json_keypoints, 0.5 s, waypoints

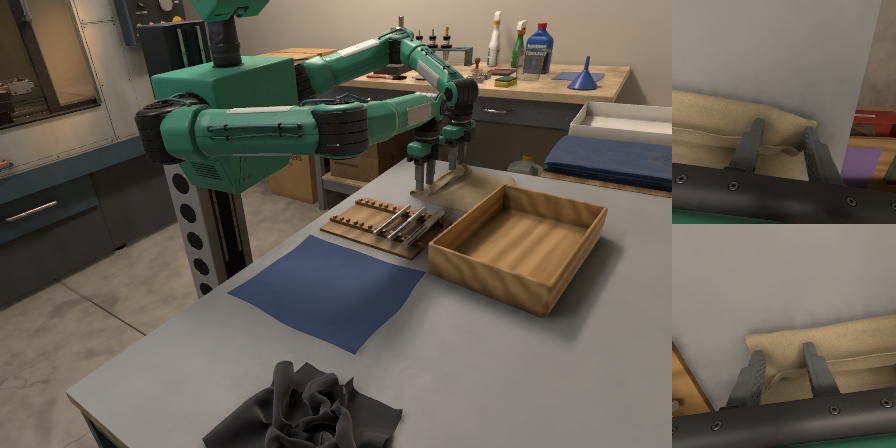R 516 190 30, 0 -1 -100, 24 97 -1, 39. L 558 358 30, 1 0 -100, 24 97 0, 40. Base. Camera 858 -877 514, -45 76 -48, 87 48 -6
{"right": {"points": [515.8, 191.2, 149.9, 508.7, 161.0, 30.3, 523.1, 218.4, 29.6]}, "left": {"points": [556.4, 358.2, 150.1, 565.0, 387.3, 30.2, 550.6, 329.3, 30.0]}, "base": [0.0, 0.0, 0.000]}

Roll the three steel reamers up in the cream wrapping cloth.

{"right": {"points": [538.8, 185.4, 147.8, 531.5, 154.9, 28.2, 545.9, 212.4, 27.4]}, "left": {"points": [579.5, 352.1, 147.4, 588.0, 381.2, 27.5, 573.6, 323.3, 27.3]}, "base": [-0.1, 0.2, 0.000]}
